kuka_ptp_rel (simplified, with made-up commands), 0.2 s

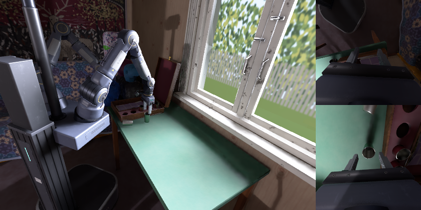R joints 1 35 -31 109 -1 30 11, 401 -365 103, 0 0 -100, 58 81 0, 63. L joints -25 43 9 112 -35 43 3, 374 11 152, 0 0 -100, 85 52 0, 55. Torso joints 548. Base. Camera -550 -783 669, 84 30 -45, 36 -93 6

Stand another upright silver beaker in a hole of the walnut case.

R: PTP_REL {A1 0.76, A2 0.78, A3 0.42, A4 -0.02, A5 0.27, A6 -0.88, A7 -0.36}
